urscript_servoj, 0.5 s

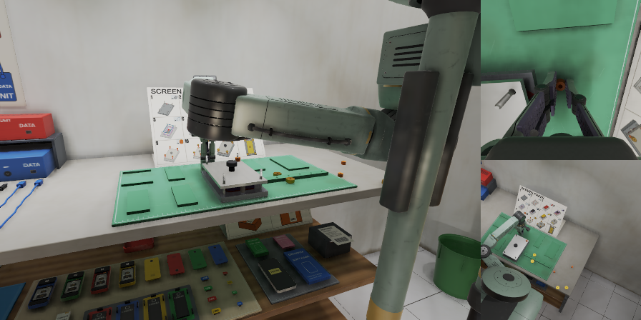R joints -81 98 85 95 82 95 78, 671 286 27, -1 0 -100, 100 -5 -1, 13. Torso joints 592. Base. Camera -124 464 284, 90 -33 -28, -34 -94 1
servoj([-1.4103, 1.7058, 1.4852, 1.6656, 1.4274, 1.6498, 1.3576])
rq_move(226)
set_torso([0.592])
set_base([0.000, 0.000, 0.0000])

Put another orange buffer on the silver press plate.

servoj([-1.4877, 1.8095, 1.3563, 1.6793, 1.3058, 1.7588, 1.3823])
rq_move(238)
set_base([0.000, 0.000, 0.0001])
